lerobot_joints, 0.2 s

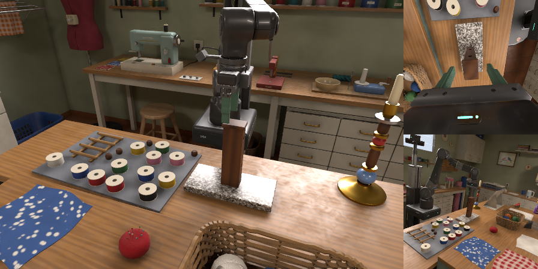R joints -22 25 75 0 80 -66, 532 118 262, 0 0 -100, -100 5 0, 76. Torso joints 406. Base. Camera 1212 255 570, -84 -27 -48, -31 95 0
{"j1.pos": -21.7, "j2.pos": 24.7, "j3.pos": 75.4, "j4.pos": 0.0, "j5.pos": 79.7, "j6.pos": -65.6, "grip.pos": 69, "t1.pos": 406.3, "forward.pos": 0.0, "left.pos": 0.0, "turn_left.pos": 0.0}

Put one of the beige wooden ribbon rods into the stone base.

{"j1.pos": -17.0, "j2.pos": 23.0, "j3.pos": 76.7, "j4.pos": -0.1, "j5.pos": 80.2, "j6.pos": -70.3, "grip.pos": 69, "t1.pos": 406.3, "forward.pos": 0.0, "left.pos": 0.0, "turn_left.pos": 0.0}
